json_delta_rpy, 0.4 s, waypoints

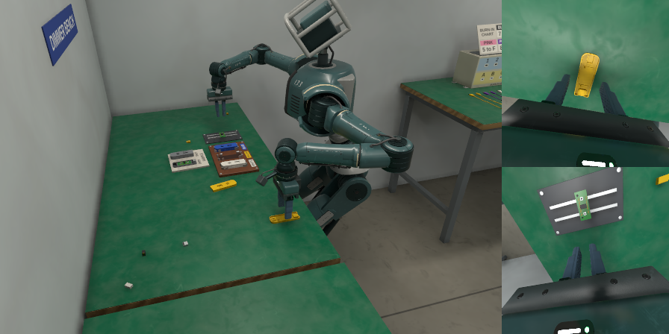R 451 -228 891, 0 -1 -100, 96 28 0, 17. L 185 451 839, 0 0 -100, 28 -96 0, 57. Base. Camera 248 1426 1560, 4 -86 -50, -100 -3 -2

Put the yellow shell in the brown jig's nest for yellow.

{"right": {"position": {"x": 0.1, "y": -0.1, "z": -0.1}, "rotation": {"roll": -0.1, "pitch": 0.0, "yaw": -0.1}}, "left": {"position": {"x": 0.4, "y": -1.0, "z": -10.5}, "grip": 0.40}}
